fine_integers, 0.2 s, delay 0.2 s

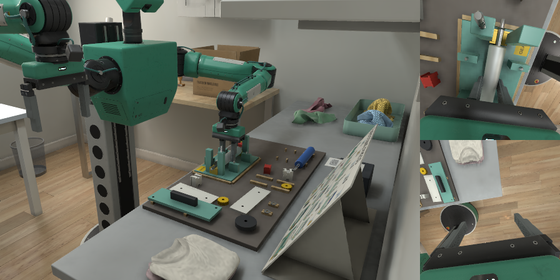R 378 -580 334, 0 0 -100, 0 -100 0, 110. L 482 -5 52, 0 0 -100, -100 0 0, 31. Base. Camera 998 -1008 546, -48 80 -36, 86 51 1
37816,-58035,33407,-31395,7,27,11000,48171,-516,5172,22159,-22257,34,3135,0,0,0

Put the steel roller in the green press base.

37860,-58020,33387,-31408,4,41,11000,48173,-494,5099,22143,-22228,78,4167,-2,4,0
